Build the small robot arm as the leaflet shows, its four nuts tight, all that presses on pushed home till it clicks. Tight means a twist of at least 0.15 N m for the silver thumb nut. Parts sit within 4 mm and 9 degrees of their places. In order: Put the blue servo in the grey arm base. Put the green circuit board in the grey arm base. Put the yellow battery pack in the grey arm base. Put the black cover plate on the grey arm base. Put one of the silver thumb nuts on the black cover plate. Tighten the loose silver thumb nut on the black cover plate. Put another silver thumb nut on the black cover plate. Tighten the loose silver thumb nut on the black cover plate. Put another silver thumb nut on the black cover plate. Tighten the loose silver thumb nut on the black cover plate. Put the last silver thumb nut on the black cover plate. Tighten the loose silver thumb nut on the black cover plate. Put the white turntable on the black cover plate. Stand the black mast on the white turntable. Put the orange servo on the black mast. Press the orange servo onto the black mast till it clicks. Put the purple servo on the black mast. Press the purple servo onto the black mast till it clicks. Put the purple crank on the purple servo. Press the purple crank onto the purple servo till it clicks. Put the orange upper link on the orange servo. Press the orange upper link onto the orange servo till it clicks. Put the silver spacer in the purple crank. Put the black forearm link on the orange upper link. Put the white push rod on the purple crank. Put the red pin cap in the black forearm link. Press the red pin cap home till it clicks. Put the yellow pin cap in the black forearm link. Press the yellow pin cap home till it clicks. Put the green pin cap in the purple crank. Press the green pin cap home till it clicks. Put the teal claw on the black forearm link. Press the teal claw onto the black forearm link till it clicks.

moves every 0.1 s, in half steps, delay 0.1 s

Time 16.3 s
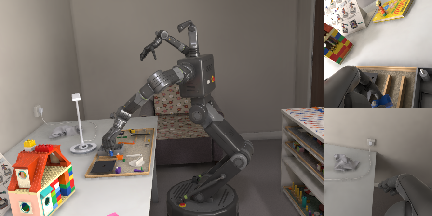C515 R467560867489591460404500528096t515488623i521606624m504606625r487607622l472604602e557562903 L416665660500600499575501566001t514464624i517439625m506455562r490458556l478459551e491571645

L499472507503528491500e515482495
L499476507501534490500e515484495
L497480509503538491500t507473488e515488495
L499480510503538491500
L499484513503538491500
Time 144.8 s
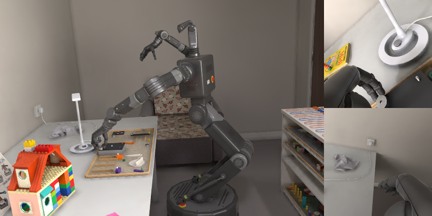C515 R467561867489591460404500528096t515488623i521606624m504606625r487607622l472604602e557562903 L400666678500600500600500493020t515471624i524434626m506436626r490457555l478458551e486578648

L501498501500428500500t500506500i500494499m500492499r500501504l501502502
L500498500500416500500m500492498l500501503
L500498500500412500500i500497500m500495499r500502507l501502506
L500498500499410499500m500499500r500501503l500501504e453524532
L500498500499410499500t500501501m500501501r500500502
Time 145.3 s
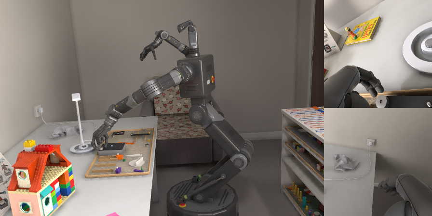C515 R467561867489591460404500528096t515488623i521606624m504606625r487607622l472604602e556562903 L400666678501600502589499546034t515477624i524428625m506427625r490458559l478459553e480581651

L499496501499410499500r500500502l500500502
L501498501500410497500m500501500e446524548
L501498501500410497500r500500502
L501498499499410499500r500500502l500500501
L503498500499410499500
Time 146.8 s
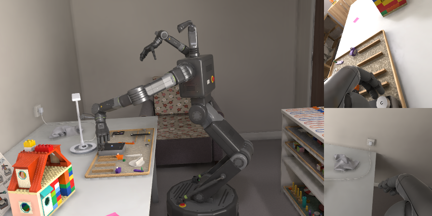C515 R467561867489591460404500528096t515488623i521606624m504606625r487607622l472604602e557562903 L400666678499600502476498597025t515473625i524433625m506433625r490459566l479461560e461591670

Lt500500499i500505500m500505500
Lt500500499i500505500m500505500
L501498499i499501500m500505500
Lm500505500
Lt501497499i499503499m500501499
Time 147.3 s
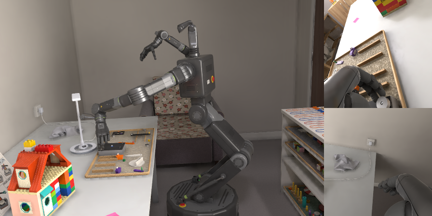C515 R467561867489591460404500528096t515488623i521606624m504606625r487607622l472604602e556562903 L400666678499600502476498597020t515473624i524437626m506439626r490459566l479461560e461591670

Lt501489498i499507499m500503498r500500499l500499498
Lt502485497i499508498m500505497r500500497l500500497
Ll501500497
Li499508497m499507497r500500497l501500497
Li499509497r500500497
Lm499506498l500500498
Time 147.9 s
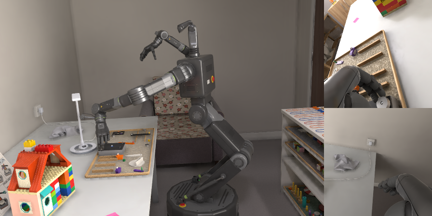C515 R467561867489591460404500528096t515488623i521606624m504606625r487607622l472604602e556562903 L400666678499600502476498597017t514471624i524438626m506440625r490459562l479461556e461592670

Lm500505498r500500497l500500498
hold
L500498500500502500500r499499497l500499498
L501498501500514500500
L501498501500528500500t502485496
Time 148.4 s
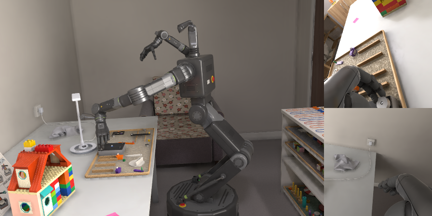C515 R467561867489591460404500528096t515488623i521606624m504606625r487607622l472604602e556562903 L400666678500600502477498597017t514471624i524438626m506441625r490459558l479460553e461591670

L501498501499538501500t502484495i498510497m500506498r500499499l500499499
L501498501500540503500t501487496i498509497m500505498r500499499e514482477
L501498501501540501500r500499499l500499499
L500498500500538500500r500499499
L501498501500538500500
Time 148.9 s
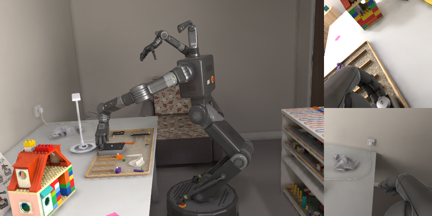C515 R467561867489591460404500528096t515488623i521606624m504606625r487607622l472604602e556563903 L400666678499600502509498600017t515471624i524438626m506441625r490458556l478459551e465588665

L501498501501538501500t501486496i499510497
L501498501501538501500t501487496
L501498501499538501500t501485496
L500498503499538501500t501487497
L500498503501538501500
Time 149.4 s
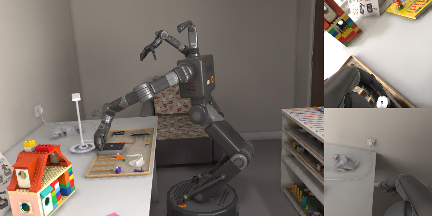C515 R467560867489591460404500528096t515488623i521606624m504606625r487607622l472604602e556563903 L400666678500600502539498592016t515470624i525438626m506441625r490457556l478459551e470586659

L501498501501538501500t502486496i498511497m500506498
L503498503501538501500t502484495i497512496m500507497
L502498504499538501500t502482494i497513496m500508497
L502498504499538501500
L502498504501538501500
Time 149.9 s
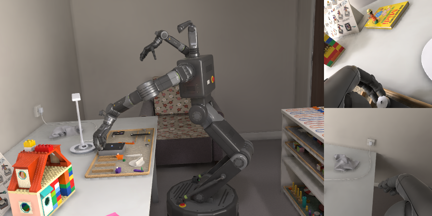C515 R467560867489591460404500528096t515488623i521606624m504606625r487607622l472604602e556563903 L400666678499600502570499572016t515470624i524437626m506440625r490457556l478459551e476583654

L502498504501538501500
L502498504501538501500
L502498504500538500500
L502498504500538500500
L502498504501538501500
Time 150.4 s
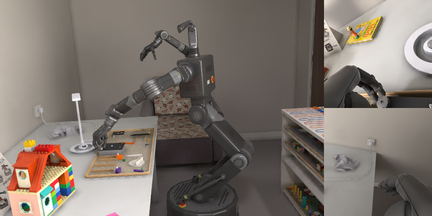C515 R467560867489591460404500528096t515488623i521606624m504606625r487607622l472604602e556563903 L400666678499600502588500548016t515469624i524437626m507440625r490457556l478459551e481580650

L503498506501538501500
L503498506501538501500
L504498504500538500500
L503498500500536500500
L503498500500536500500
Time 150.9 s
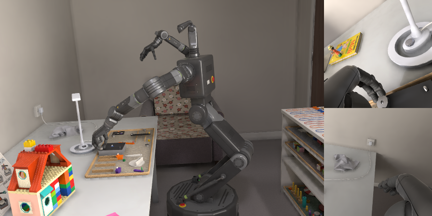C515 R467561867489591460404500528096t515488623i521606624m504606625r487607622l472604602e556563903 L400666678499600502599501512016t515469624i524437626m507440626r490457556l478459551e485578648

L504498501500536500500
L504498501500524500500
hold
hold
hold
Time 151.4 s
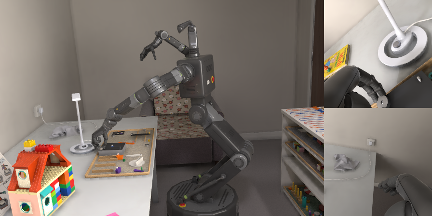C515 R467561867489591460404500528096t515488623i521606624m504606625r487607622l472604602e556563903 L399666678499600502600501491016t515469624i524437626m507440626r490457556l478459551e486578648

L501496501500500500500
hold
hold
hold
L501496501500500500500
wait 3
L503498500499496499500t501489497i498510497m499506498
L504498501498496496500t500497499i499503499m500502499
L506498500498496496500t500501500i500499500m500499500
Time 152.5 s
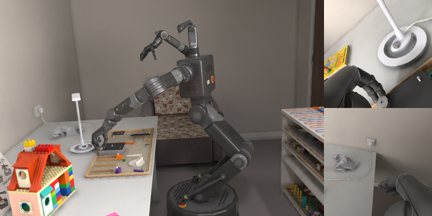C515 R467560867489591460404500528096t515488623i521606624m504606625r487607622l472604602e556563903 L399666678499600501600501491016t515470624i524437626m506440626r490457556l478459551e486578648

L504500498500492497500t500501500i500499500m500499500
L504502498500470497500t500502500i500499500m500499500
L504502498500446497500t500503500i500498500m500498500
L503500500499428499500t500506500i500494499m500492499r500501502l500501501
L501500499499416499500t500507500i499492498m500489499r500501504l500501503
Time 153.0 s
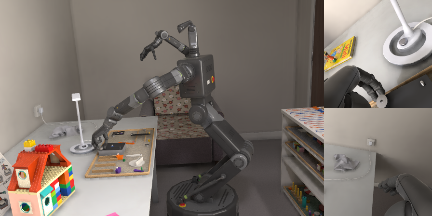C515 R467560867489591460404500528096t515488623i521606624m504606625r487607622l472604602e556562903 L400666678501600501599499511022t515472624i524433627m506437626r490457556l478459551e485578648

L500498500499412499500t501504500i499495499m500489499r500501503
L499498501500410497500i500499500m500496500r500501506l501501506
L500498500500410497500m500501500
L500496500500410497500i500502500r500501505
L500496500499408499500m500502500r500500502l500500502e447526547
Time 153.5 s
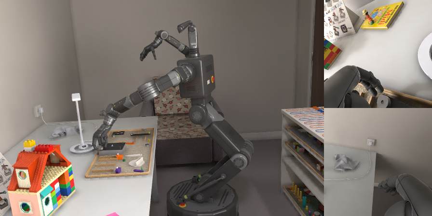C515 R467561867489591460404500528096t515488623i521606624m504606625r487607622l472604602e556563903 L400666678501600503565497576036t515478624i524427625m506426625r490459563l479460557e476585655

L500498500500410497500r500500502
L500498500500410497500
L501498501500410497500
L503496503500430497500
L501496501499464499500
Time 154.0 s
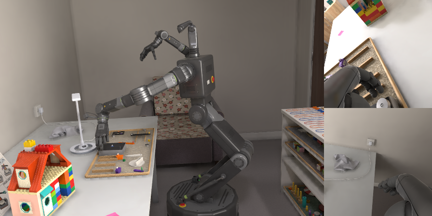C515 R467561867489591460404500528096t515488623i521606624m504606625r487607622l472604602e556563903 L400666678500600504491496600035t515478624i524429625m506428625r490460566l478460559e464591667

L503496500500490500500
L501498499
hold
hold
Lt500496500i500505500m500504500
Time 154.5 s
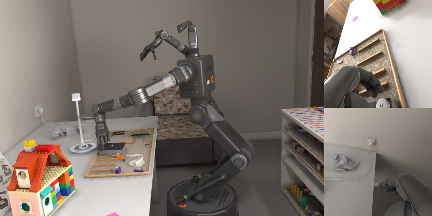C515 R467561867489591460404500528096t515488623i521606624m504606625r487607622l472604602e556563903 L400666678500600504475496597035t515478624i524429625m506428625r490460566l478460559e462593670

hold
Li500505500m500504500
Lt500502500i500505500m500504500
Li500505500m500504500
Li500505500m500504500
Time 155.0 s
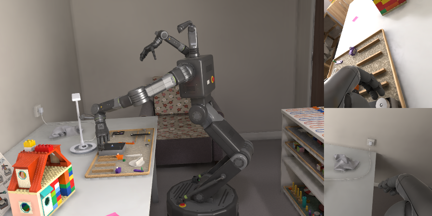C515 R467561867489591460404500528096t515488623i521606624m504606625r487607622l472604602e556563903 L400666678500600504475496597027t515476624i524435625m506433625r490460566l478460559e462593670

Li500505500m500504500
Li500505500m500504500
Li500505500m500499500
hold
Lt500494499i499503499m500503499r500500499
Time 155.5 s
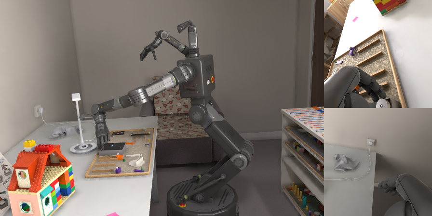C515 R467561867489591460404500528096t515488623i521606624m504606625r487607622l472604602e556563903 L400666678500600504475497597024t515478624i524442626m506437625r490460566l478460559e462593670

Lt500490499i499504498m500505499r500500497l500500497
Ll501500497
Li499506498m500503499r500500497
Lt501491498i499508498m500504499r500500497l501499498
Lt501489498l500500498
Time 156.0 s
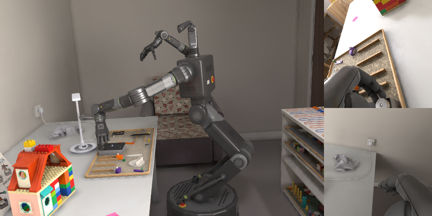C515 R467561867489591460404500528096t515488623i521606624m504606625r487607622l472604602e556563903 L400666678500600504475496597019t515475624i524442626m506441624r490460563l479460556e462593670

Lt501487497i498509497m499505498r500500497l500500498
L503498500500502500500r500500497l500500498
L503498500500514500500l500499498
L504498501499530501500t502487497r500499498l500499498
L504498501499538501500t502486496i498510496r500499498l500499498
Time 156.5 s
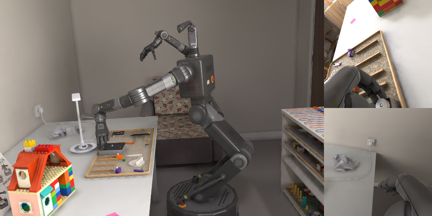C515 R467561867489591460404500528096t515488623i521606624m504606625r487607622l472604602e556563903 L400666678500600503482497598017t515475624i524443626m506442624r490460558l479459553e462593669

L504498501501538501500t501484496i498511496m500505498e516482477
L503498500501538501500t500482495i498512495r499499499l500499499
L503496500501538501500m500505498
L504498501499538501500t499482495r499499499
L504498501499540501500r500498499
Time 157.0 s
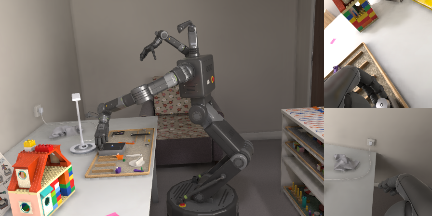C515 R467561867489591460404500528096t515488623i521606624m504606625r487607622l472604602e556562903 L400666678500600504515496599016t517474624i525442626m506443624r490458557l478458551e466589663

L504496501501540501500
L504496501501538501500
L504498501501528501500
L504498501500520500500t498483496i496515495
L504498501500514500500
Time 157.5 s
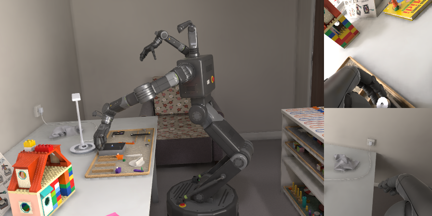C515 R467561867489591460404500528096t515488623i521606624m504606625r487607622l472604602e556562903 L400666678500600503543497590017t517473624i525440626m506443624r490457556l478458551e471587658

L504498501500514500500
L504498501501514501500
L504498501501514501500
L504498501500512500500
L504498501500512500500
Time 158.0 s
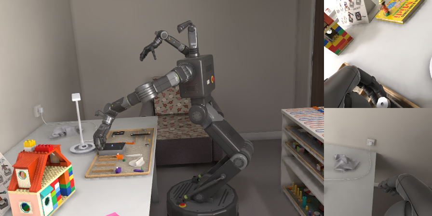C515 R467561867489591460404500528096t515488623i521606624m504606625r487607622l472604602e556562903 L400666678499600503554498584017t517473624i525440627m506443624r490457556l478458551e473586656

L501496501500496500500
hold
Lt497484495i496516494
hold
hold
hold
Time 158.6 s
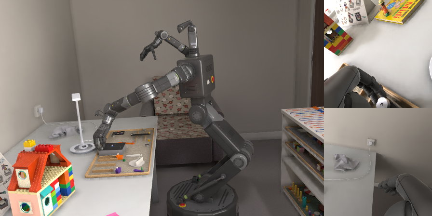C515 R467561867489591460404500528096t515488623i521606624m504606625r487607622l472604602e556562903 L399666678499600503553498585017t515473624i524440627m506442624r490457556l478458551e473586656

hold
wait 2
L504496501497500500500t500489497i498510496m500503498
L504496501494500500500t500498499i500502499m500501499
L504496504496498499500t500501500i500499500m500499500
L504496507t500502500i500499500m500499500
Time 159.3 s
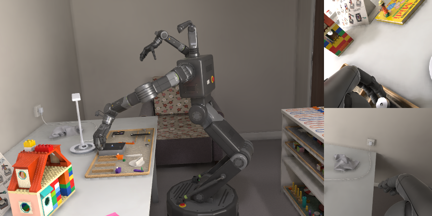C515 R467561867489591460404500528096t515488623i521606624m504606625r487607622l472604602e556562903 L399666678499600501553499585018t515474624i524440626m506442624r490457556l478458551e473586657

L503498508t499502500i499498500m500498500
L503498506t500503500i499498500m500498500
Lt500506500i499493499m500493500r500501502l500501501
Lt500496500i500503498m500499500r500503510l501503509
Lt500494500m500499500r500503510
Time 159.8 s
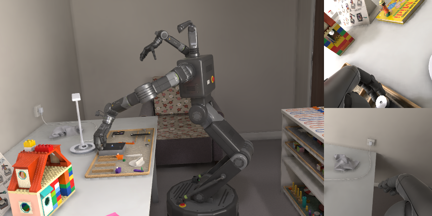C515 R467561867489591460404500528096t515488623i521606624m504606625r487607622l472604602e556562903 L400666679500600501552500585027t515478624i524434627m506436625r490457556l478458551e472586657

Li500502499m500499500
Lt500495500
Lt500496500i499500500
Lt500496500
Lt500497499i499503499m500502499
Lt501490497i499507498m500505498r500500497l500500498
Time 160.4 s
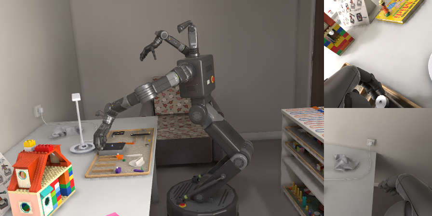C515 R467561867489591460404500528096t515488623i521606624m504606625r487607622l472604602e556562903 L400666679500600501552500585021t515470624i524434626m506433625r490460566l479461560e472586657

Lt501489497m500505499l501500497
Lt501489497i499507498m500505499r500500497
Lt502486496i499508498m500505499r500500497l501499497
Lt502483495i499510497m500506498r500500497
Lt502482494r500500497l500500498
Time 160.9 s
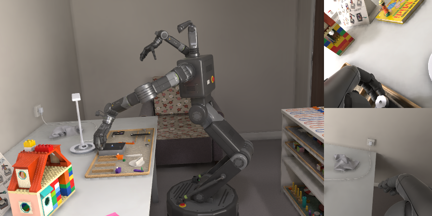C515 R467561867489591460404500528096t515488623i521606624m504606625r487607622l472604602e556562903 L400666679500600501552500585017t515469624i524436625m506437624r490460562l479460556e472586657

Lt502481494i498511497m500507498r500500497l500500498
L500496500500504500500m500507497l500500498
L500496500500510500500t502482494r500499497l500499498
L501498501500516500500
L501498501500518500500
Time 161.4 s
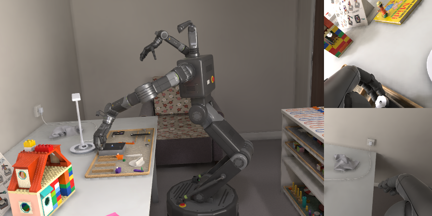C515 R467561867489591460404500528096t515488623i521606624m504606625r487607622l472604602e556562903 L400666679500600500556500583017t515469624i524436625m506437624r490460558l479460553e473586657

L501496501500518500500r500499499l500499499
L501496501499516501500
L501498501499516501500
L501498501500518500500r499499499l500499499
L500496500500518500500
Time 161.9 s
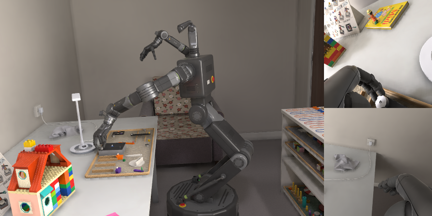C515 R467561867489591460404500528096t515488623i521606624m504606625r487607622l472604602e556562903 L400666679500600500567500574017t515468624i524436625m506437624r490459557l478459552e475585655

L500496500500518500500
L501496501501516501500
L501496501501516501500
L501498501500518500500
L501498501500518500500
